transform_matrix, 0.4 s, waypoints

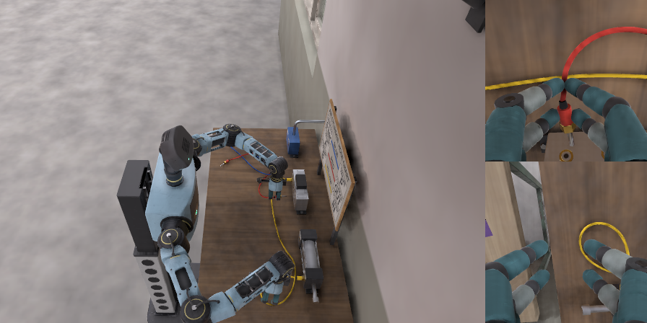R 413 -331 1039, -13 1 -99, 9 100 -1, 36, tips 18 -26 131, 19 26 131, -19 26 131, -19 -27 131. L 471 219 924, -2 1 -100, 5 100 0, 0, tips 19 6 132, 19 -10 131, -19 -14 129, -19 13 129. Base. Camera 305 -913 2342, 0 69 -72, 100 1 1
right matrix: -0.988 0.089 -0.126 0.413 0.089 0.996 0.006 -0.331 0.126 -0.005 -0.992 1.039; gripper: 0.036; thumb: 0.018 -0.026 0.131; index: 0.019 0.026 0.131; middle: -0.019 0.026 0.131; ring: -0.019 -0.027 0.131
left matrix: -0.999 0.045 -0.018 0.471 0.045 0.999 0.006 0.219 0.018 0.005 -1.000 0.924; gripper: 0.000; thumb: 0.019 0.006 0.132; index: 0.019 -0.010 0.131; middle: -0.019 -0.014 0.129; ring: -0.019 0.013 0.129
base: 0.000 0.000 0.000

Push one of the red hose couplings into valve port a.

right matrix: -0.988 0.090 -0.126 0.413 0.090 0.996 0.006 -0.331 0.126 -0.006 -0.992 1.039; gripper: 0.035
left matrix: -1.000 0.002 -0.012 0.482 0.002 1.000 0.005 0.215 0.012 0.005 -1.000 0.907; thumb: 0.019 -0.013 0.121; index: 0.019 0.018 0.116; middle: -0.019 0.007 0.119; ring: -0.019 -0.007 0.120
